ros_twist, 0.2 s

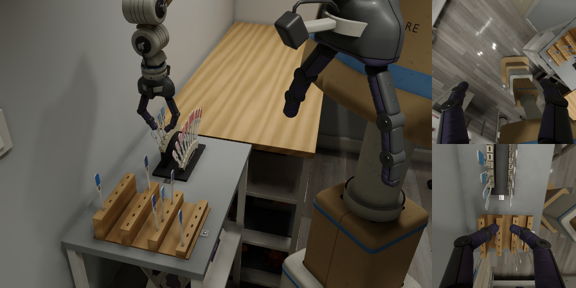R 320 -437 214, -6 -3 -100, -70 72 2, 19, tips 0 -18 145, 0 18 146. L 369 178 536, 0 0 -100, 0 -100 0, 126, tips 0 75 146, 0 -74 147. Base. Camera 672 441 770, -43 -72 -54, -87 50 2

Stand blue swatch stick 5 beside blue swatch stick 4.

right_twist: {linear: {x: 0.086, y: 0.194, z: -0.050}, angular: {x: 0.06, y: -0.12, z: -0.02}}
right_gripper: {position: 0.019}
right_thumb: {thumb_x: 0.000, thumb_y: 0.000, thumb_z: 0.000}
right_index: {index_x: 0.000, index_y: 0.000, index_z: 0.000}
left_twist: {linear: {x: 0.000, y: 0.000, z: 0.000}, angular: {x: 0.00, y: 0.00, z: 0.00}}
left_gripper: {position: 0.126}
left_thumb: {thumb_x: 0.000, thumb_y: 0.000, thumb_z: 0.000}
left_index: {index_x: 0.000, index_y: 0.000, index_z: 0.000}
cmd_vel: {linear: {x: 0.000, y: 0.000}, angular: {z: 0.00}}
